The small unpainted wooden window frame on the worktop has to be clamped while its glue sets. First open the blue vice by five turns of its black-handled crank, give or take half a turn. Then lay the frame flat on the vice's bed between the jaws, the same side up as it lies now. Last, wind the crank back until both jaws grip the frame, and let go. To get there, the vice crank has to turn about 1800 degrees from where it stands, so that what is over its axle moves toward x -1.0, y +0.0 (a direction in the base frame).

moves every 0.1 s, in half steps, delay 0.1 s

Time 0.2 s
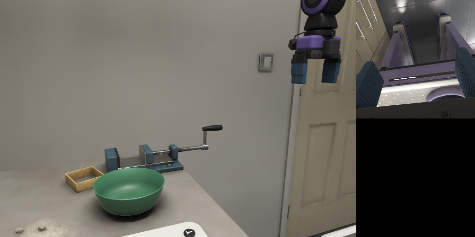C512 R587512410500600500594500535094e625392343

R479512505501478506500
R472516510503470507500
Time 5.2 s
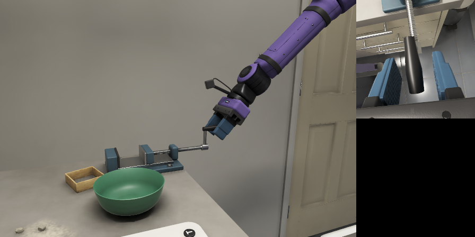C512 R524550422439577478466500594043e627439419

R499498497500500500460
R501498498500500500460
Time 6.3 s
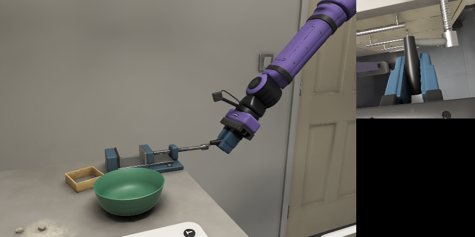C512 R529563409440577478466500594015e628450426

R474576567
R463540596e471544517
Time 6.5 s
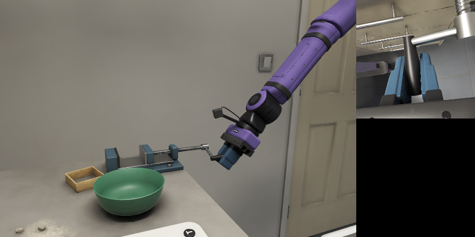C512 R528574413440577478466500594015e625459430

R460488604e473500496
R468446589e481470482
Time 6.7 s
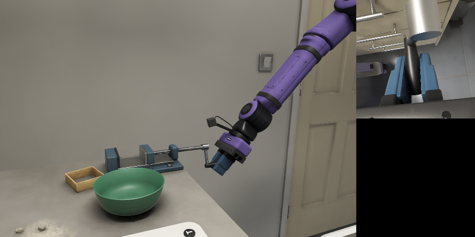C512 R524577424440577478466500594015e622460430

R479410559
R492394522
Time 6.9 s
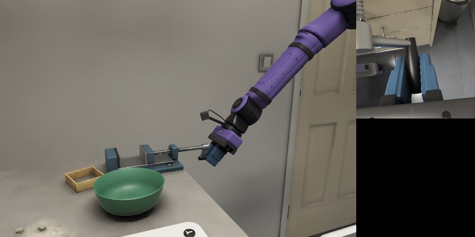C512 R521570433440577478466500594015e621454427

R511396474
R526412433
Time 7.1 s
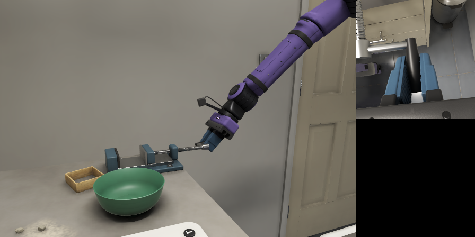C512 R520558435440577479466499594015e623445422

R539458401
R545506385
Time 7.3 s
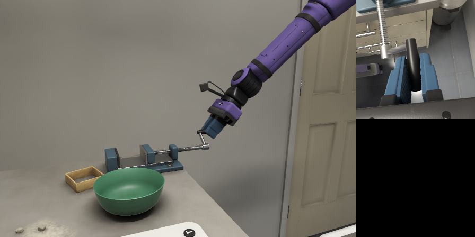C512 R523549428439577480467498594016e627437418

R538556402
R526586430
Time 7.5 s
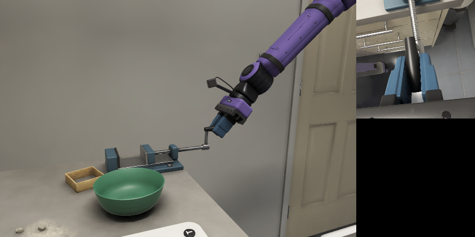C512 R528552416439577479466499594015e629440419

R508602474
R493604514
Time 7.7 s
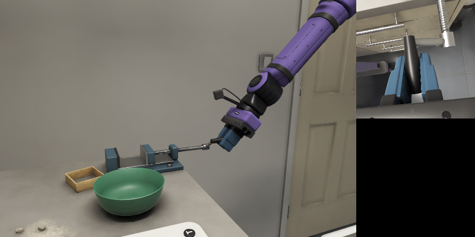C512 R530562410439577478466500594015e629449425

R475580561
R464546592
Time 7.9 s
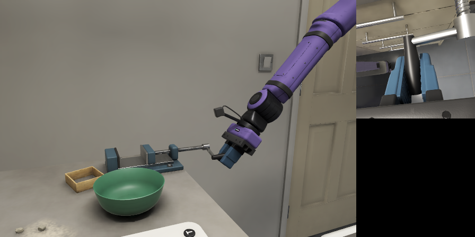C512 R529573413440576478466500594015e626459430

R460494604
R465452593e475470483
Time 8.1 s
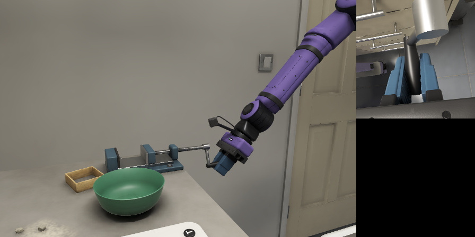C512 R525577423440577478466500594015e624461431

R477416562e485440468
R491394528
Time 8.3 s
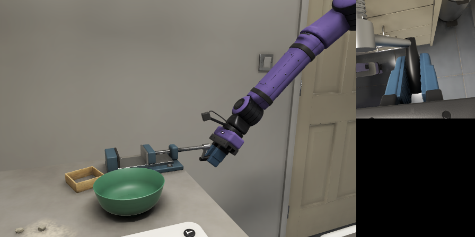C512 R522571433440577478466500594015e621454428

R509394480
R525408439
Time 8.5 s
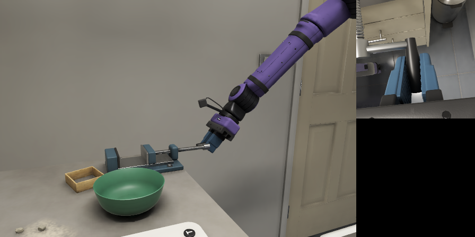C512 R521559435440577479466499594015e623445423

R537448404
R544498387
